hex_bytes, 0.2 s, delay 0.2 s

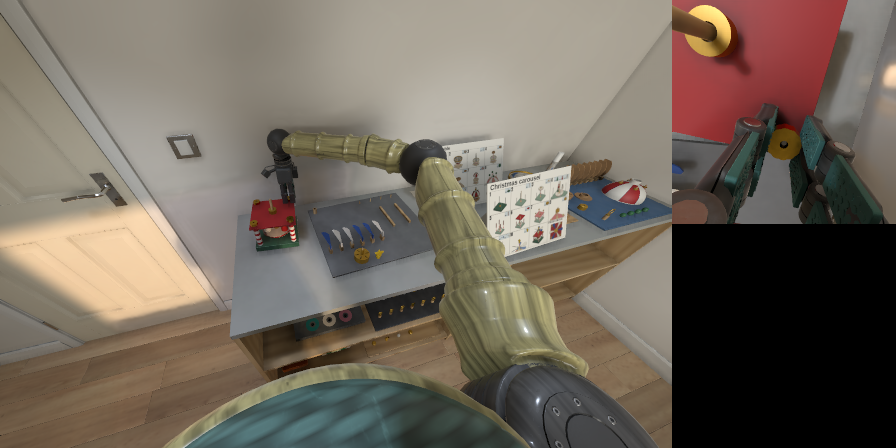R -196 546 763, 0 100 -2, -12 2 99, 23. Base. Head -21 42. Camera 1493, 0 68 74, 100 0 0

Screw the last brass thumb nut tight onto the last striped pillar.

8007F480080580698DFFF800800800800800
